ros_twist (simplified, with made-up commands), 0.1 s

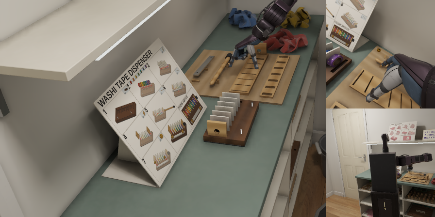R 498 -213 98, 8 25 -97, 96 -28 1, 58, tips 12 -9 104, 13 87 104, 5 36 62, -8 34 56, -18 33 50. Base. Camera 530 1129 785, 18 -83 -53, -98 -12 -14

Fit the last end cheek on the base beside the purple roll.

twist: {linear: {x: -0.065, y: -0.232, z: -0.005}, angular: {x: 0.00, y: 0.00, z: 0.00}}
gripper: {position: 0.057}
thumb: {thumb_x: 0.000, thumb_y: 0.000, thumb_z: 0.000}
index: {index_x: 0.000, index_y: 0.000, index_z: 0.000}
middle: {middle_x: 0.000, middle_y: 0.000, middle_z: 0.000}
ring: {ring_x: 0.000, ring_y: 0.000, ring_z: 0.000}
little: {little_x: 0.000, little_y: 0.000, little_z: 0.000}
cmd_vel: {linear: {x: 0.000, y: 0.000}, angular: {z: 0.00}}
